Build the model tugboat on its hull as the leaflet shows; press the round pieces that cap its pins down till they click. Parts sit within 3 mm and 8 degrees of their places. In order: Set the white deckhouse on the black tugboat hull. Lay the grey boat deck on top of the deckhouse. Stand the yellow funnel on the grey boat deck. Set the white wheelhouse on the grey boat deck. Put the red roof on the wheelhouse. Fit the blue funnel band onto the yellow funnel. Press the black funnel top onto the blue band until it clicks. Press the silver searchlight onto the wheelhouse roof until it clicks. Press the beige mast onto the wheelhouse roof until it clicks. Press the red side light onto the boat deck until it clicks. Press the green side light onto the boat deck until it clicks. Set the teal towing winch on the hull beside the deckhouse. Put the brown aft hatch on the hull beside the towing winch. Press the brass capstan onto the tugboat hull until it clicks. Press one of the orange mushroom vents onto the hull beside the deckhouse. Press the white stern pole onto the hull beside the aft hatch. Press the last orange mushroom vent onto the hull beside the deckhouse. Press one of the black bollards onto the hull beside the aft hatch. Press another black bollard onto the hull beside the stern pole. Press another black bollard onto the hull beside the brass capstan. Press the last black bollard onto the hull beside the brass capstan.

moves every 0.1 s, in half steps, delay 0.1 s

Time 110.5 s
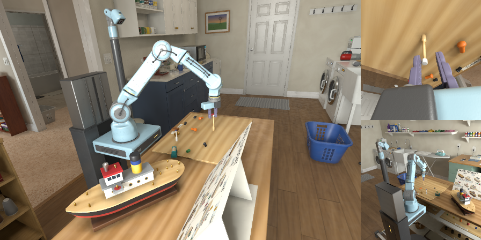C523 R544614523500600501406501466026e476517530

R499500501500500500474
hold
R500500500
hold
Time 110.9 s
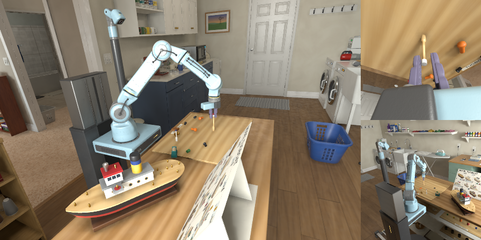C523 R543615523500600501406501466012e476517530

hold
hold
hold
hold
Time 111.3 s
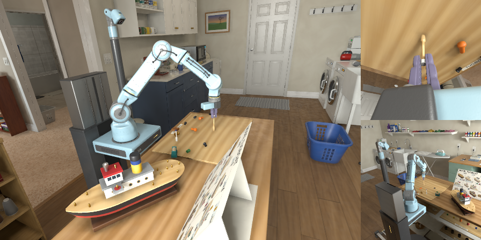C523 R543615523500600501406501466008e476517530

R500490500
R497480497
R489468488
R484462476
R474454462
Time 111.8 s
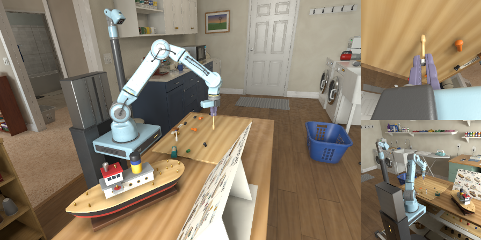C523 R543611522500600501406501466008e474515530

R463448450
R454446439
R450446429
R445446423
